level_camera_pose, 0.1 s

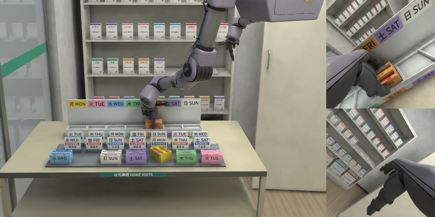R 403 393 2365, 21 89 42, -7 -41 91, 96, tips 15 -12 123, 26 105 124, 5 106 125, -16 106 122, -40 102 103. L -45 634 1815, 1 98 20, 4 20 -98, 53, tips 15 -11 125, 23 -79 126, 5 -79 126, -12 -42 56, -28 -39 51. Base. Camera 700, 0 30 95, 100 0 0
R601598841521589542493459591096t500500500i500500500m500500500r500500500l500500500 L489659704501598520504520402053t500500500i500500500m500500500r500500500l500500500 B500500500

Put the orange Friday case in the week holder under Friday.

L489657704501598520504520402054t500501500i500499500m500499500r500501500l500501500
